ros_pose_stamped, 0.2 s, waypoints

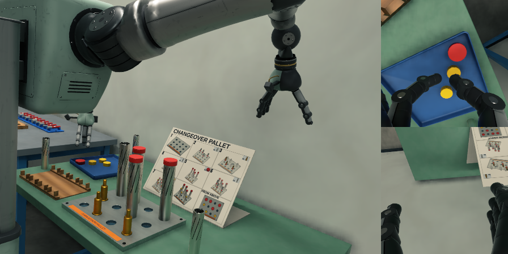R 563 -424 427, 35 0 -94, 1 100 0, 126, tips 0 -75 145, 23 74 147, 0 74 147, -23 74 147. L 468 510 126, -1 1 -100, 58 81 0, 10, tips 0 16 144, 23 -102 129, 0 -12 146, -23 -97 134. Base. Camera -347 -810 524, 76 62 -18, 65 -75 12
right_pose: {position: {x: 0.5626, y: -0.4242, z: 0.4267}, orientation: {x: 0.003, y: 0.984, z: 0.001, w: 0.177}}
right_gripper: {position: 0.1261}
right_thumb: {thumb_x: 0.0000, thumb_y: -0.0753, thumb_z: 0.1451}
right_index: {index_x: 0.0230, index_y: 0.0737, index_z: 0.1467}
right_middle: {middle_x: 0.0000, middle_y: 0.0737, middle_z: 0.1467}
right_ring: {ring_x: -0.0230, ring_y: 0.0737, ring_z: 0.1467}
left_pose: {position: {x: 0.4677, y: 0.5104, z: 0.1256}, orientation: {x: -0.304, y: -0.953, z: -0.004, w: 0.006}}
left_gripper: {position: 0.0101}
left_thumb: {thumb_x: 0.0000, thumb_y: 0.0162, thumb_z: 0.1441}
left_index: {index_x: 0.0230, index_y: -0.1021, index_z: 0.1293}
left_middle: {middle_x: 0.0000, middle_y: -0.0116, middle_z: 0.1458}
left_ring: {ring_x: -0.0230, ring_y: -0.0973, ring_z: 0.1337}
base: {forward: 0.0000, left: 0.0000, turn_left: 0.000}

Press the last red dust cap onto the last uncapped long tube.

right_pose: {position: {x: 0.5625, y: -0.4244, z: 0.4258}, orientation: {x: 0.003, y: 0.984, z: 0.001, w: 0.177}}
right_index: {index_x: 0.0230, index_y: 0.0736, index_z: 0.1468}
right_middle: {middle_x: 0.0000, middle_y: 0.0736, middle_z: 0.1468}
left_pose: {position: {x: 0.4721, y: 0.5411, z: 0.0985}, orientation: {x: -0.271, y: -0.963, z: -0.007, w: 0.004}}
left_gripper: {position: 0.0000}
left_thumb: {thumb_x: 0.0000, thumb_y: 0.0152, thumb_z: 0.1451}
left_index: {index_x: 0.0230, index_y: -0.1031, index_z: 0.1293}
left_middle: {middle_x: 0.0000, middle_y: -0.0116, middle_z: 0.1468}
left_ring: {ring_x: -0.0230, ring_y: -0.1023, ring_z: 0.1287}
